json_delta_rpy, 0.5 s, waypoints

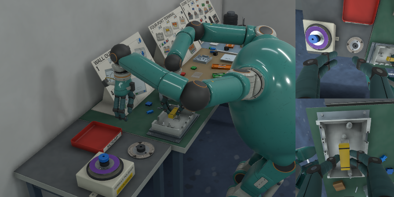R 356 186 74, 1 -1 -100, 100 -5 1, 20, tips 0 -19 146, 12 18 147, -12 18 147. L 427 477 222, 0 0 -100, 0 -100 0, 36, tips 0 27 146, 12 -26 147, -12 -26 147. Base. Camera -175 1494 955, 39 -78 -50, -91 -42 -5

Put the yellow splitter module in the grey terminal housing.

{"right": {"position": {"x": 0.2, "y": 0.8, "z": -6.9}, "rotation": {"roll": 0.3, "pitch": 0.0, "yaw": 0.0}, "grip": 0.05, "thumb": {"thumb_x": 0.0, "thumb_y": 8.6, "thumb_z": -2.9}, "index": {"index_x": 0.0, "index_y": -6.0, "index_z": -1.8}, "middle": {"middle_x": 0.0, "middle_y": -6.0, "middle_z": -1.8}}, "left": {"position": {"x": -0.1, "y": -0.2, "z": 0.6}, "grip": 0.29, "thumb": {"thumb_x": 0.0, "thumb_y": -0.2, "thumb_z": -0.7}, "index": {"index_x": 0.0, "index_y": 0.1, "index_z": 0.2}, "middle": {"middle_x": 0.0, "middle_y": 0.0, "middle_z": 0.2}}, "base": {"forward": 0.1, "left": -0.1, "turn_left": 0.0}}
